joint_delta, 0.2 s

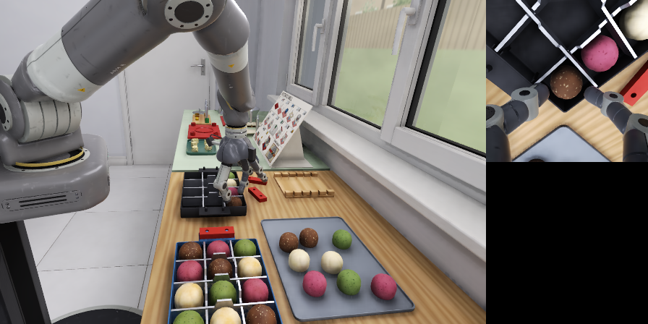R joints 55 57 72 126 -89 65 13, 494 32 66, 3 2 -100, 87 48 4, 42, tips 0 -34 176, 30 122 159, 0 32 179, -30 118 163. Torso joints 682. Base. Camera 182 -659 462, 40 84 -37, 91 -42 5

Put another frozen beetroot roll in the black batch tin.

R538486527495522520486508t500495500i500503497m500505499r500506495 B500500500
